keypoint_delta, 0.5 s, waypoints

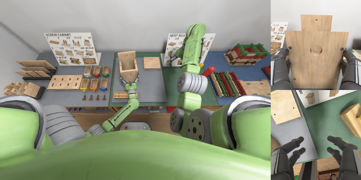R 326 568 490, -1 100 0, 97 1 -25, 64, tips 18 -40 146, 18 40 146, -18 40 146, -18 -39 146. L -51 647 437, -14 1 99, 99 0 14, 126, tips 18 76 144, 18 -74 145, -18 -74 145, -18 75 144. Base. Head 0 65. Camera 781, 0 91 42, 100 0 0

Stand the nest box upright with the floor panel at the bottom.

R500500499496499502505499500t500500500i500500500m500500500r500500500 L501512494493486499507487501t500454505i500570499m500571499r500428499 B500500500
